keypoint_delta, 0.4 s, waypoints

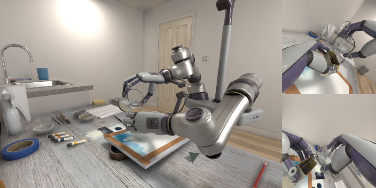R -31 136 555, -58 81 2, -78 -55 -29, 70, tips 17 9 137, 27 95 138, 6 95 138, -15 90 134. L 9 211 516, -9 38 92, 100 3 8, 73, tips 21 -23 140, 28 -115 137, 5 -110 138, -17 -112 134. Camera 337, 0 21 98, 100 1 0

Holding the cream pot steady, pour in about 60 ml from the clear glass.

R505502495480488504506502510t502532495i499482498m500489498r500500500 L500500500485499499515500501t500484498i499505501m500509500r500500500
